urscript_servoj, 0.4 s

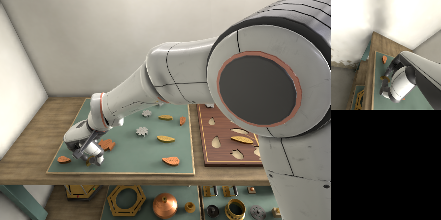R joints -61 23 107 29 20 -50, 322 585 20, -1 -1 -100, 24 97 -1, 3, tips 24 48 155, 26 81 157, 9 62 98, -14 57 87, -30 57 79. Torso joints 377. Base. Camera -35 213 605, 74 19 -65, 22 -97 -4
servoj([-1.0584, 0.4092, 1.8590, 0.5042, 0.3499, -0.8788])
rq_move(250)
set_thumb([0.024, 0.048, 0.155])
set_index([0.026, 0.081, 0.157])
set_middle([0.009, 0.062, 0.098])
set_ring([-0.014, 0.057, 0.087])
set_little([-0.030, 0.057, 0.079])
set_torso([0.377])
set_base([0.000, 0.000, 0.0000])

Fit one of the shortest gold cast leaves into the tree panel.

servoj([-1.0590, 0.3863, 1.8492, 0.4421, 0.3814, -0.8299])
rq_move(255)
set_thumb([0.025, 0.058, 0.150])
set_index([0.027, 0.072, 0.153])
set_middle([0.009, 0.062, 0.092])
set_ring([-0.015, 0.058, 0.081])
set_little([-0.030, 0.058, 0.075])
set_base([0.000, 0.000, 0.0001])
